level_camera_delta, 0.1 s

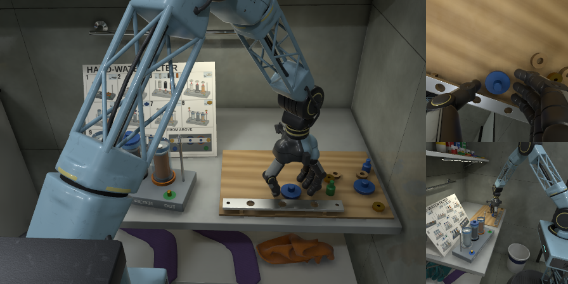R 197 740 823, 1 100 0, 95 -1 30, 67, tips 0 -46 176, 30 44 178, 0 45 178, -30 44 178. Base. Camera 780, -2 58 82, 100 3 0

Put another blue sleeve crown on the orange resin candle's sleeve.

R500509500500500500501t500499500i500500500m500500500r500500500 B500500500
